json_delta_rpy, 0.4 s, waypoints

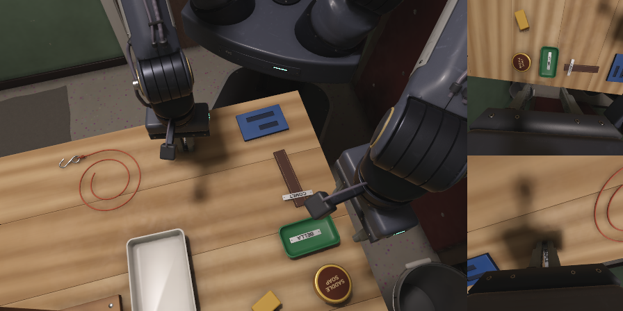R 472 -49 12, 0 0 -100, 43 -90 0, 9. L 539 277 146, 0 0 -100, -77 -64 0, 60. Camera 738 180 658, -39 -18 -90, -38 93 -2

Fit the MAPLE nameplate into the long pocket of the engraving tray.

{"right": {"position": {"x": -11.9, "y": 10.2, "z": 28.3}, "rotation": {"roll": 0.2, "pitch": 0.1, "yaw": -5.0}, "grip": 0.00}, "left": {"position": {"x": 0.0, "y": -0.3, "z": -0.2}}}
